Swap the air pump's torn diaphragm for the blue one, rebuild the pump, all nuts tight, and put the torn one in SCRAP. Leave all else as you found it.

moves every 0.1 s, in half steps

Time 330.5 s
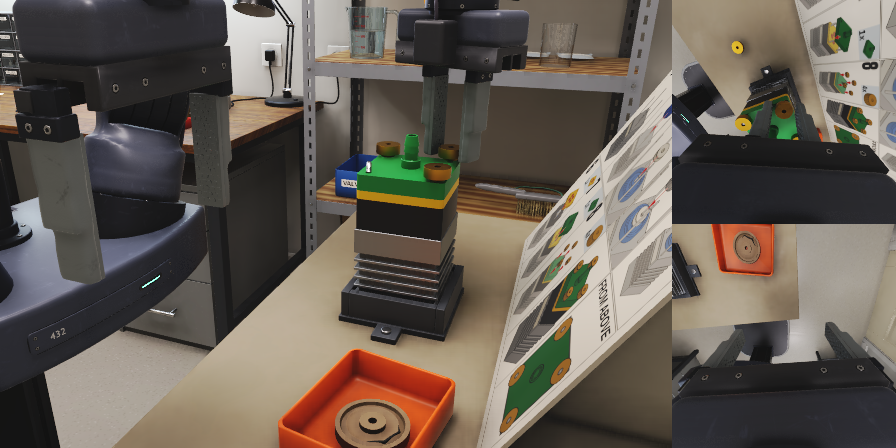C522 R475534330500600500463500407110e399457342 L528538386500600500575500434031e472463439

L498498501500392500500
L499498503500392500500
L499500503500390500500
L498500501500390500500
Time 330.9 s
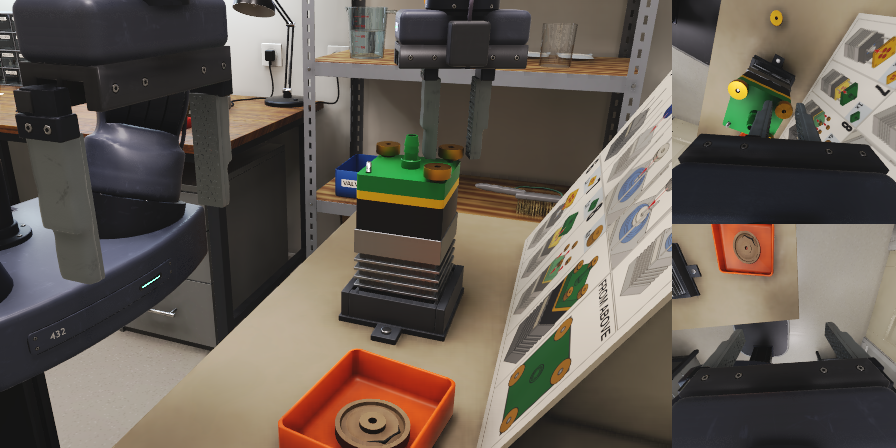C522 R475535330500600500463500407110e399457342 L528538386500600500599500510031e468463434

L498498501500398500469
L499498503500434500500
hold
hold
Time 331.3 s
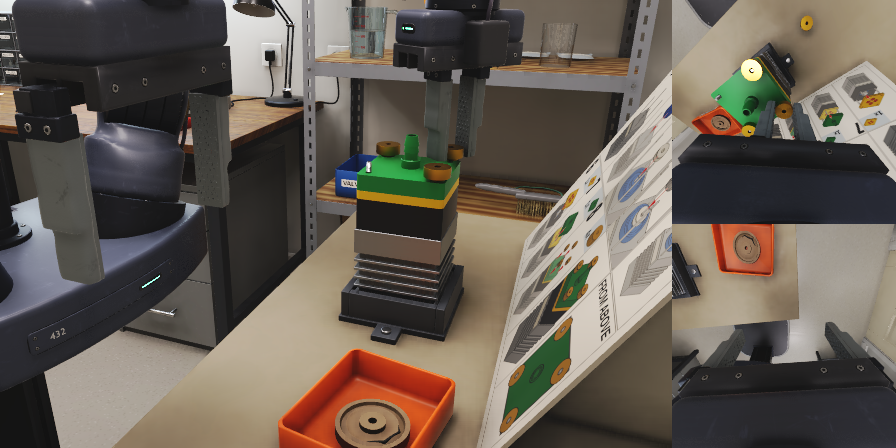C522 R475535330500600500463500407110e399457342 L528538386500600500588500548023e466463431

hold
hold
L498498501500508500500
L498498501500546500500
L498498501500588500500
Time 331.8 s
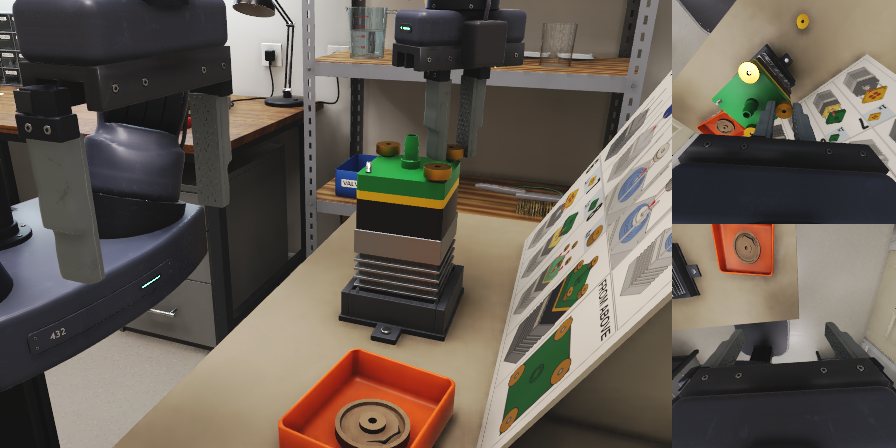C522 R475535330500600500463500407110e399457342 L528538386500600500591500542023e467463432

L498498501500608500500
L498498501499610498500
L498498501499610498500
L498498501500610500500
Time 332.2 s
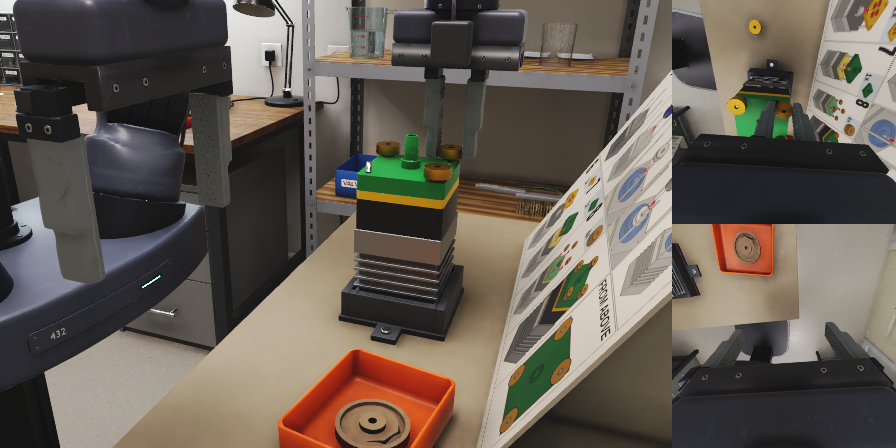C522 R475535330500600500463500407110e399457342 L528538386500600500589500454023e470463437

L498498501500612500500
L498498501500612500500
L498498501500610500500
L498498501500610500500
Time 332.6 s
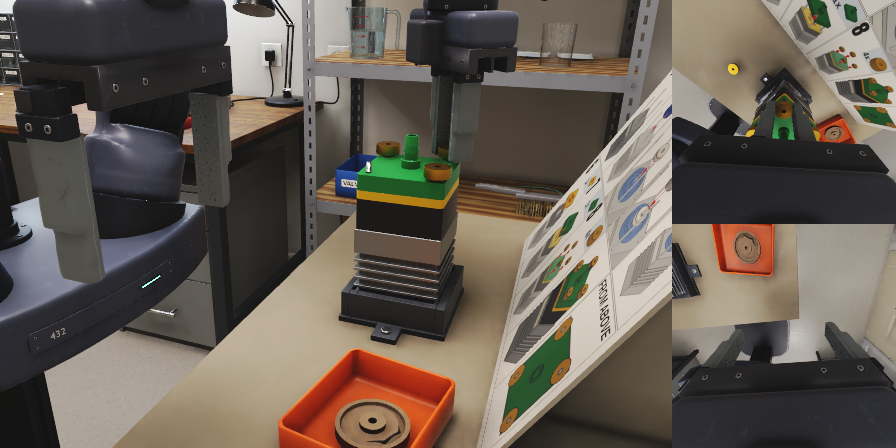C522 R475534330500600500463500407110e399457342 L528538386500600500524500403023e474464441

L498498501500610500500
L498498501500612500500
L498498501500612500500
L498498501500608500500
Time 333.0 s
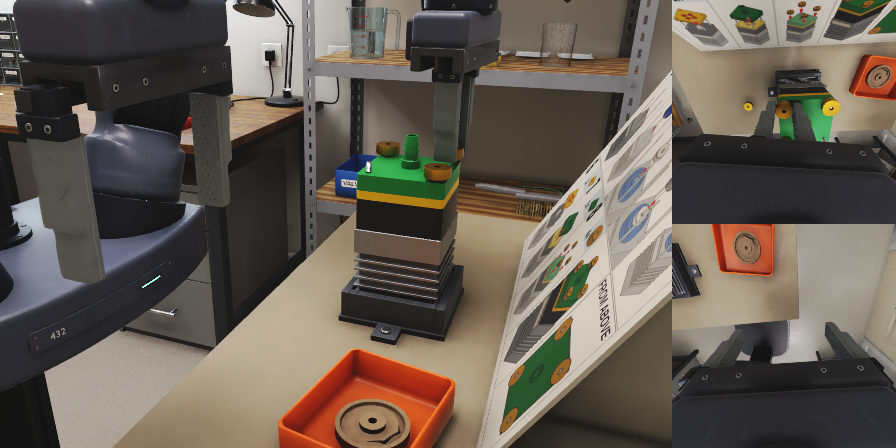C522 R475534330500600500463500407110e399457342 L528538386500600500443500418023e477465445

L498498501500610500500
L498498501500612500500
L498498501500612500500
L498498501500612500500
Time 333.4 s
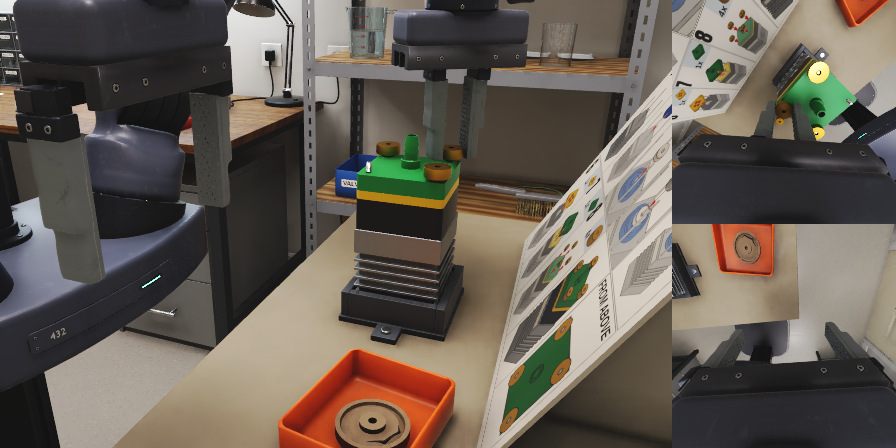C522 R475534330500600500463500407110e399457342 L528538386500600500402500478023e481467448

L498498501500610500500
L498498501500612500500
L498498501500610500500
L498498501500610500500
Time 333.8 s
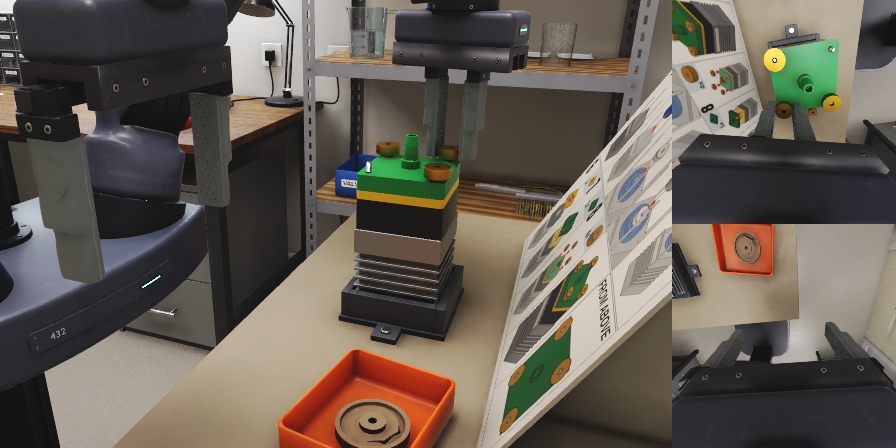C522 R475534330500600500463500407110e399457342 L528538386500600500418500558023e485469451

L498498501500612500500
L498498501500610500500
L498498501500610500500
L498498501500602500500
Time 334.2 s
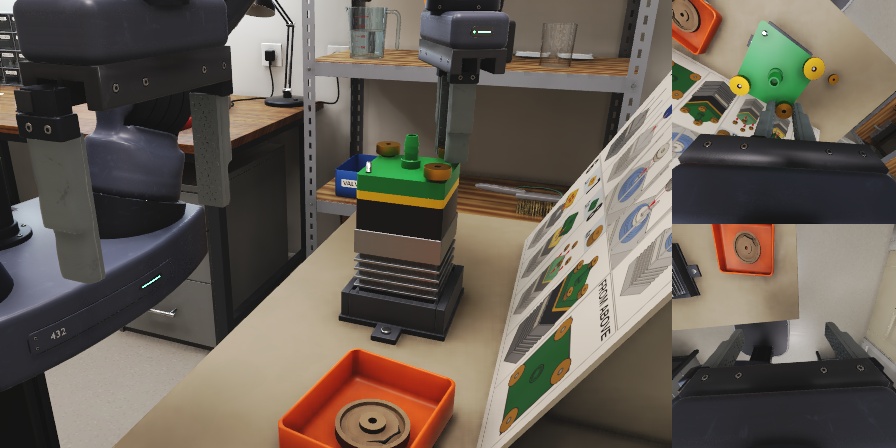C522 R475534330500600500463500407110e399457342 L528538386500600500489500599023e488471453

L498498501500564500500
L498498501500520500500
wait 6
L496498499500500500510
L496498499500500500509
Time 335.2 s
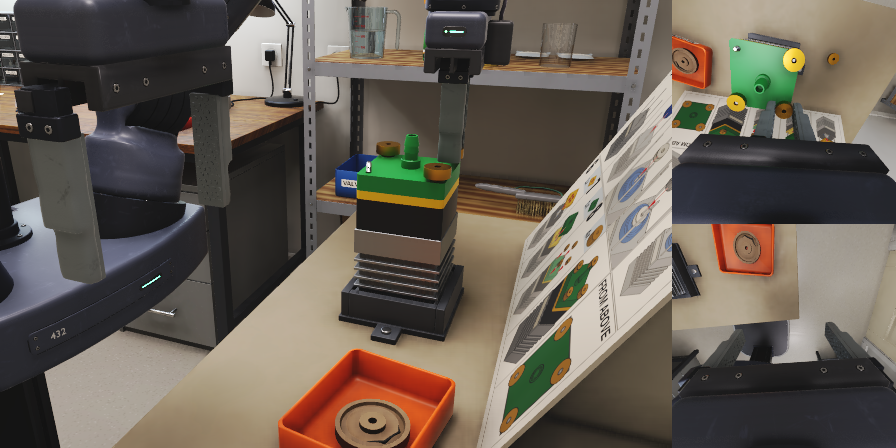C522 R475534330500600500463500407110e399457342 L528538386500600500528500596023e489472454

hold
hold
L498498501
hold
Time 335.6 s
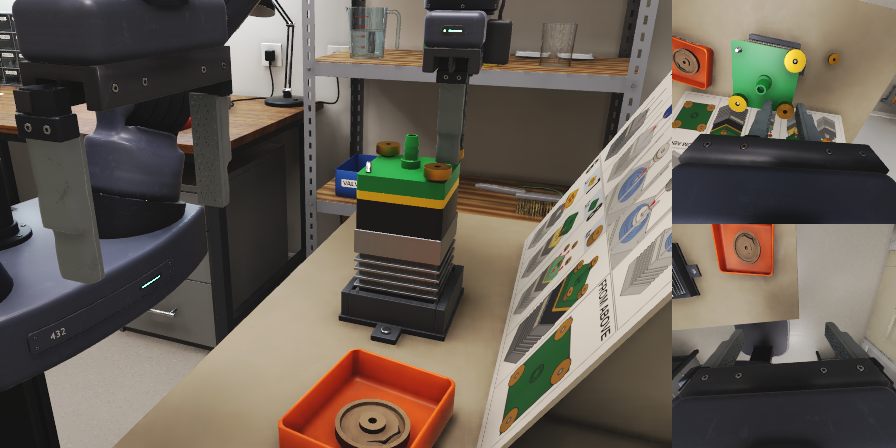C522 R475534330500600500463500407110e399457342 L528538386500600500528500596032e489472454

L499500503500476500500
L499500503500430500500
L498498501500400500500
L498498501500390500500
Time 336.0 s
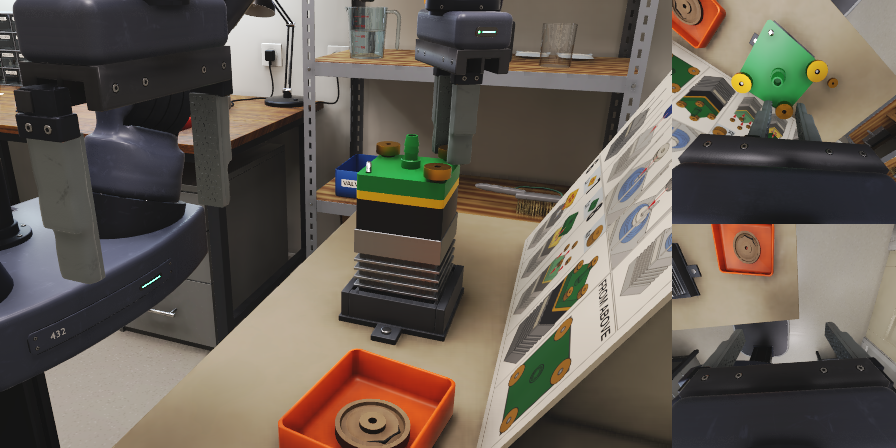C522 R475534330500600500463500407110e399457342 L528538386499600500473500596032e487471452

L498498501500390500500
L498498501500390500500
L498498501499390498500
L498498501500392500500
